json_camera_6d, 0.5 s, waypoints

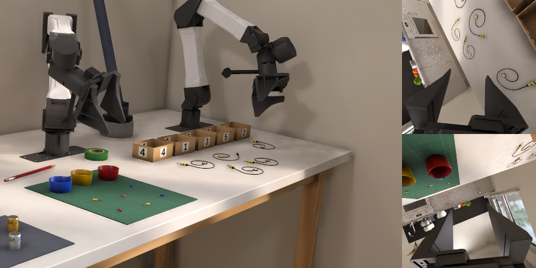R -210 -21 1595, 81 56 -17, 41 -33 85, 75. L 170 -83 1993, 6 84 -54, -4 54 84, 75. Camera 471, 9 -97 -22
{"right": {"position": [-0.210, -0.021, 1.595], "rotation": [-0.419, 0.758, 0.500, 0.409, -0.334, 0.849], "gripper": 0.075}, "left": {"position": [0.170, -0.083, 1.993], "rotation": [-0.997, 0.027, -0.065, -0.040, 0.545, 0.837], "gripper": 0.075}}

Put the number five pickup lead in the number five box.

{"right": {"position": [-0.210, -0.021, 1.595], "rotation": [-0.419, 0.758, 0.500, 0.409, -0.334, 0.849], "gripper": 0.075}, "left": {"position": [0.100, -0.019, 1.897], "rotation": [-0.139, 0.148, 0.979, 0.985, 0.123, 0.121], "gripper": 0.075}}
